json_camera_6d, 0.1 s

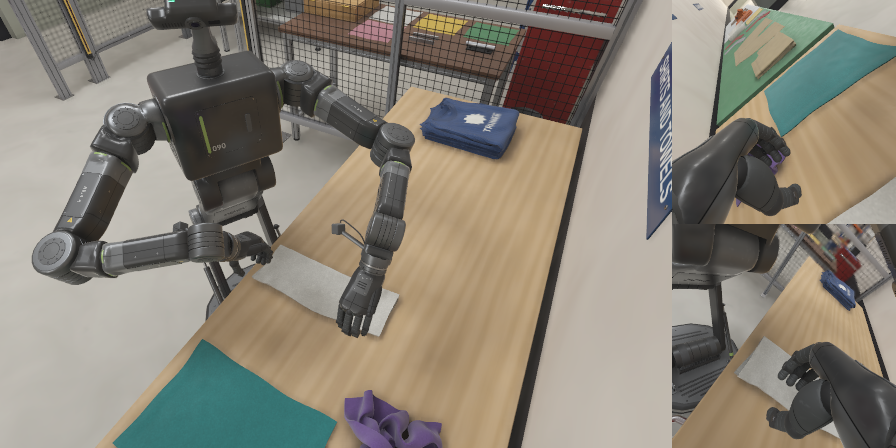R -222 103 1025, 1 70 72, 50 -63 60, 38, tips 15 20 124, 21 73 125, 4 73 125, -12 73 122, -28 75 109. L 37 211 918, 0 69 72, 50 -63 60, 38, tips 15 -20 124, 21 -73 125, 4 -73 125, -13 -74 121, -28 -75 109. Base. Camera 1761, 0 -69 -72
{"right": {"position": [-0.222, 0.103, 1.025], "rotation": [-0.869, -0.352, 0.349, 0.495, -0.626, 0.602], "gripper": 0.038, "thumb": [0.015, 0.020, 0.124], "index": [0.021, 0.073, 0.125], "middle": [0.004, 0.073, 0.125], "ring": [-0.012, 0.073, 0.122], "little": [-0.028, 0.075, 0.109]}, "left": {"position": [0.037, 0.211, 0.918], "rotation": [-0.868, -0.355, 0.347, 0.496, -0.627, 0.601], "gripper": 0.038, "thumb": [0.015, -0.020, 0.124], "index": [0.021, -0.073, 0.125], "middle": [0.004, -0.073, 0.125], "ring": [-0.013, -0.074, 0.121], "little": [-0.028, -0.075, 0.109]}, "base": [0.000, 0.000, 0.000]}

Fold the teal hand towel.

{"right": {"position": [-0.222, 0.102, 1.025], "rotation": [-0.869, -0.352, 0.349, 0.495, -0.627, 0.602], "gripper": 0.038, "thumb": [0.015, 0.020, 0.124], "index": [0.021, 0.074, 0.125], "middle": [0.004, 0.074, 0.125], "ring": [-0.013, 0.073, 0.122], "little": [-0.028, 0.076, 0.110]}, "left": {"position": [0.037, 0.210, 0.918], "rotation": [-0.868, -0.355, 0.347, 0.496, -0.626, 0.601], "gripper": 0.038, "thumb": [0.015, -0.020, 0.124], "index": [0.021, -0.073, 0.125], "middle": [0.003, -0.074, 0.125], "ring": [-0.013, -0.074, 0.121], "little": [-0.028, -0.075, 0.109]}, "base": [0.011, -0.018, 0.000]}
